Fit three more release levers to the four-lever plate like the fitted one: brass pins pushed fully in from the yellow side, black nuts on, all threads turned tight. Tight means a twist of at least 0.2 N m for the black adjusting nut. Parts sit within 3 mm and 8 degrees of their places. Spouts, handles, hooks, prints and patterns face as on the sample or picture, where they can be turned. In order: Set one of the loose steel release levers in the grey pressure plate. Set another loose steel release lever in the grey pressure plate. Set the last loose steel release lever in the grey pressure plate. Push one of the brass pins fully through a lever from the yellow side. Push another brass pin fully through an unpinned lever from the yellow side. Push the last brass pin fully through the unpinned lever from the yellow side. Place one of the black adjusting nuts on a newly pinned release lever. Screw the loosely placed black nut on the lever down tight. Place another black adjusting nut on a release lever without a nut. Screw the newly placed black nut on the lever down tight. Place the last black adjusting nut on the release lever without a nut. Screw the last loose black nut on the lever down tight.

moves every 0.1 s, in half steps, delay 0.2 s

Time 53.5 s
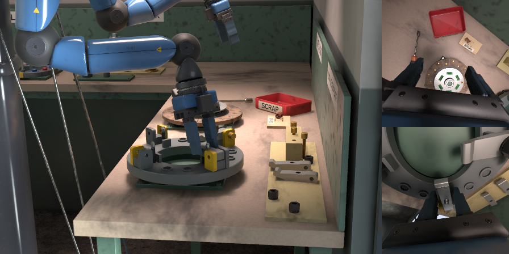C516 R511606575518595475581500559036e421542577 L536566727533595502522495403094e448540697

R507456501503494501500
R518448500505488504500
R547462495505482509500
R576484493506476511500
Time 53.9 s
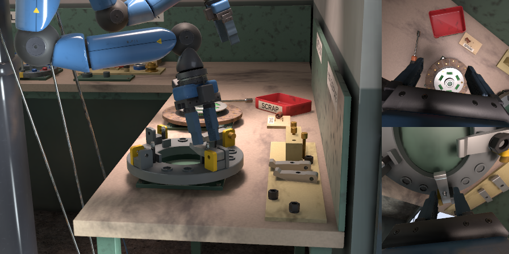C516 R511600575518595476580500560036e421542577 L536566727533595502522495403094e448540697

R591506492507472510500
R594522493508470511500
R592532494508470511500
R589536493507472510500
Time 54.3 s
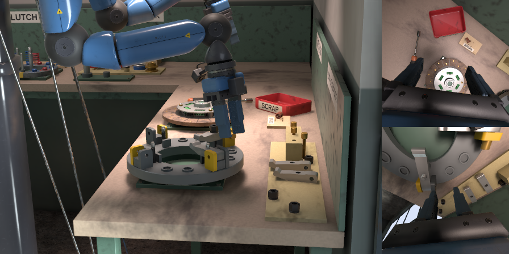C516 R526596574515597483568502573036e437543580 L536566727533594502522495403094e448540697

R585540493509472509500
R580542493509472509500
R570542495506474508500
R558538494506478506500
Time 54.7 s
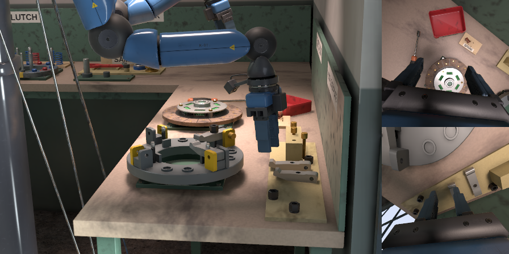C516 R548605573508599494547502588036e461539579 L536566727533595502522495403094e448540697

R539530497505486504500
R520520499502492504500
R506510499501496502500
hold
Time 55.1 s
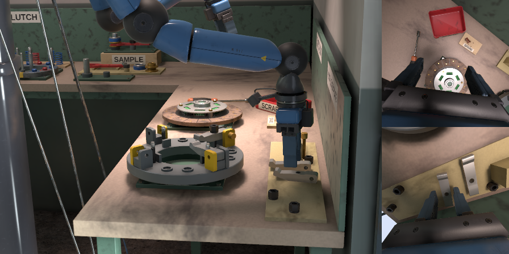C516 R559613572503600498534500594036e480531577 L536566727533595502522495403094e448540697

hold
hold
R500508500
R500516500
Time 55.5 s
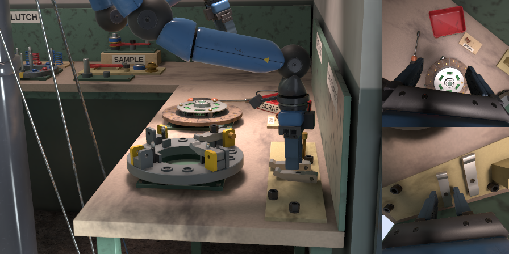C516 R560614572503600499533500594036e482530577 L536566727533595502522495403094e448540697

R500522500
R500526500
R500524500
R497518499
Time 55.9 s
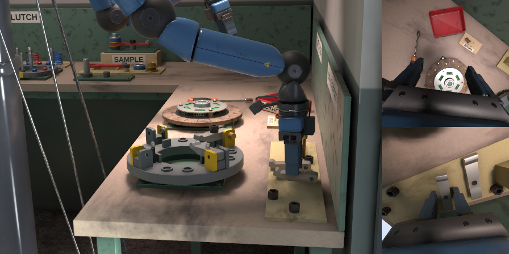C516 R560618572503600499533500594036e484529577 L536566727533595502522495403094e448540697

hold
R500502500
R500500500500500500464
R500500500
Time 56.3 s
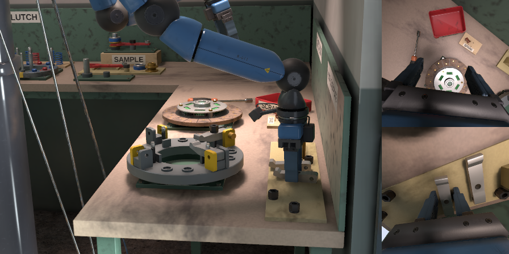C516 R560621572503600499533500594036e486527577 L536566727533595502522495403094e448540697

hold
R500500500
hold
hold
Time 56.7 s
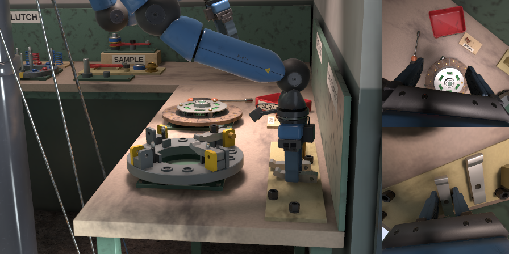C516 R560621572503600499533500594026e486527577 L536566727533595502522495403094e448540697

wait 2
R500486500
R498470501500502500500
R489452501500516500500
R472438503500532500500
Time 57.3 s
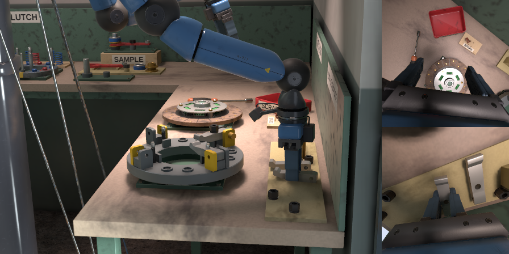C516 R560621572503600499533500594022e486528577 L536566727533595502522495403094e448540697

R445438507500550500500
R421444508500566500500
R407450509500574500500
R404456511500578500500
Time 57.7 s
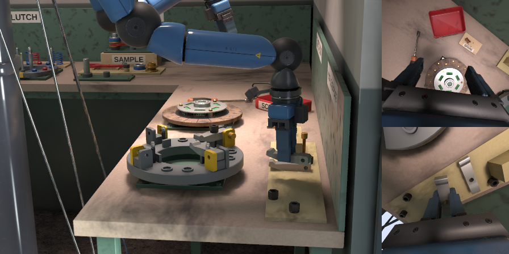C516 R556610572503600498549500587022e473535578 L536566727532595502522495403094e448540697

R400462513500578500500
R397464512501578502500
R396468513501580502500
R396472513500580500500
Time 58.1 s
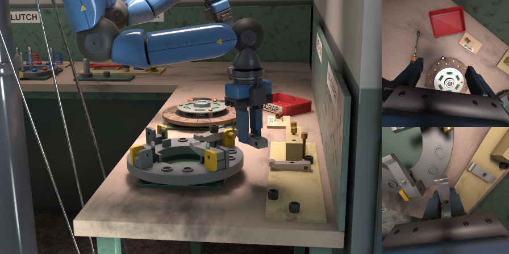C516 R532598574502600497592499540022e451542579 L536566727533595502522495403094e448540697

R396474513500578500500
R394478514501578502500
R394488514501578502500
R397498512500576500500
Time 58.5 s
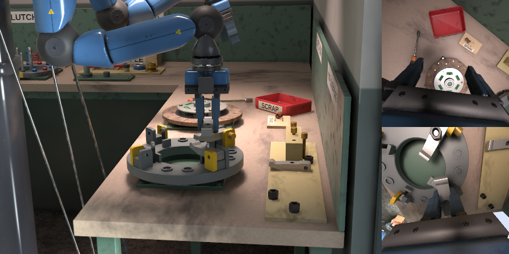C516 R510592577500600496598499481022e430543580 L536566727533595502522495403094e448540697

R414512509500568500500
R436526507501556502500
R464532505501536502500
R486528503500518500500
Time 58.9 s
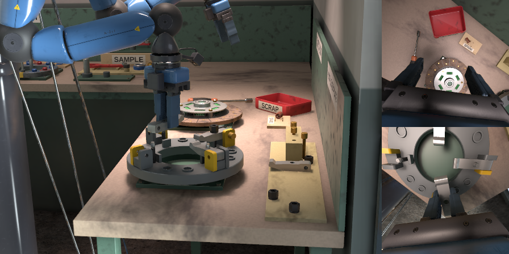C516 R490591579499600497576499435022e409540579 L536566727533595502522495403094e448540697

R497516499
hold
R500498500
hold
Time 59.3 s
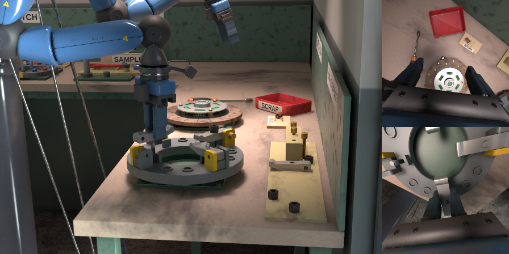C516 R483597580498600498559500419022e404538579 L536566727533595502522495403094e448540697

hold
hold
R500500500
R500504500500502500500
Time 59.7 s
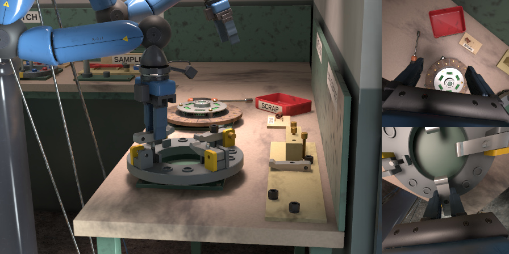C516 R483597580498600498559500419022e404538579 L536566727533595502522495403094e448540697

R500508500
R500508500
R500508500
R498508501
